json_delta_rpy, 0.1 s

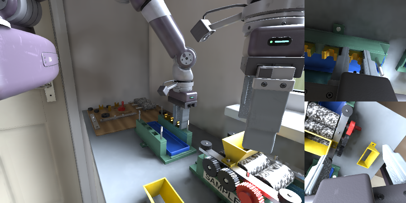R 401 -303 211, 0 0 -100, -81 -58 0, 94. L 497 -23 76, 0 1 -100, 0 -100 -1, 23. Base. Camera 177 -414 304, 45 85 -28, 88 -47 0

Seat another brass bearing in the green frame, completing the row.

{"left": {"position": {"x": 0.1, "y": -0.4, "z": 1.1}, "grip": 0.00}}
